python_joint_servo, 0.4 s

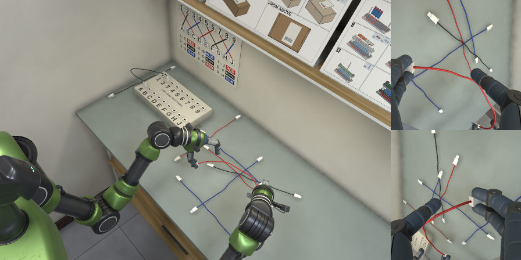R joints -2 18 117 28 -69 159, 653 -122 173, 44 25 -86, -75 -43 -51, 42, tips 0 -30 146, 12 30 147, -12 30 147. L joints -1 17 117 30 -69 158, 652 127 168, 44 -26 -86, 75 -43 51, 79, tips 0 29 145, 12 -67 147, -12 -67 147. Torso joints 519. Base. Camera 98 -423 1218, 43 49 -76, 75 -66 0
right.servo_j([-0.028, 0.309, 2.047, 0.495, -1.212, 2.777])
right.gripper.move(0.042)
right.move_thumb(0.000, -0.030, 0.146)
right.move_index(0.012, 0.030, 0.147)
right.move_middle(-0.012, 0.030, 0.147)
left.servo_j([-0.012, 0.299, 2.044, 0.520, -1.205, 2.760])
left.gripper.move(0.079)
left.move_thumb(0.000, 0.029, 0.145)
left.move_index(0.012, -0.067, 0.147)
left.move_middle(-0.012, -0.067, 0.147)
torso.move(0.519)
base.move(0.000, 0.000, 0.000)

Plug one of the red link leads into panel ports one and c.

right.servo_j([-0.028, 0.297, 2.065, 0.494, -1.218, 2.780])
right.gripper.move(0.018)
right.move_thumb(0.000, -0.013, 0.141)
right.move_index(0.012, 0.017, 0.144)
right.move_middle(-0.012, 0.017, 0.144)
left.servo_j([-0.012, 0.285, 2.063, 0.519, -1.210, 2.763])
left.gripper.move(0.015)
left.move_thumb(0.000, -0.001, 0.133)
left.move_index(0.012, -0.030, 0.148)
left.move_middle(-0.012, -0.030, 0.148)
